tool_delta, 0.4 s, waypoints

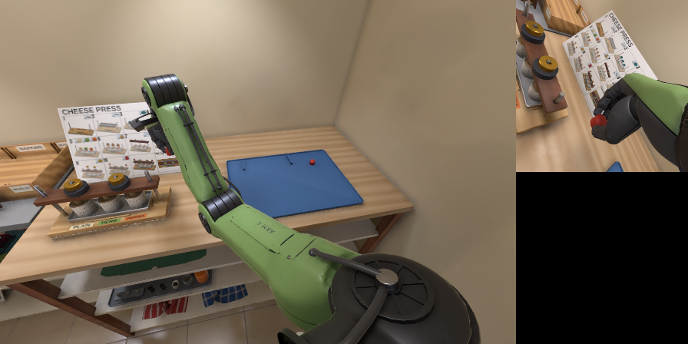R -273 338 492, 6 99 10, -76 -2 64, 16, tips 15 31 124, 25 61 126, 7 63 125, -10 43 56. Base. Head -38 41. Camera 1431, 0 66 75, 100 0 0

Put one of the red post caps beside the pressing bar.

R575535513498499476486t502512497i498493498m500495498r500500500 B500500500 E501500
